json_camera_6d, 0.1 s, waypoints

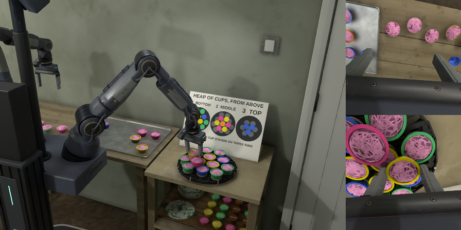R 102 178 1623, 8 85 53, -81 -25 53, 59. L -673 -160 1839, -2 91 40, -95 -14 27, 110. Base. Camera 1644, 2 -91 -41
{"right": {"position": [0.102, 0.178, 1.623], "rotation": [-0.579, 0.470, -0.666, -0.811, -0.251, 0.528], "gripper": 0.059}, "left": {"position": [-0.673, -0.160, 1.839], "rotation": [-0.299, 0.381, -0.875, -0.954, -0.137, 0.266], "gripper": 0.110}, "base": [0.000, 0.000, 0.000]}

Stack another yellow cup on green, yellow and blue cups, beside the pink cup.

{"right": {"position": [0.102, 0.179, 1.624], "rotation": [-0.585, 0.470, -0.661, -0.807, -0.248, 0.536], "gripper": 0.070}, "left": {"position": [-0.673, -0.160, 1.840], "rotation": [-0.299, 0.382, -0.875, -0.954, -0.137, 0.266], "gripper": 0.110}, "base": [0.000, 0.000, 0.000]}
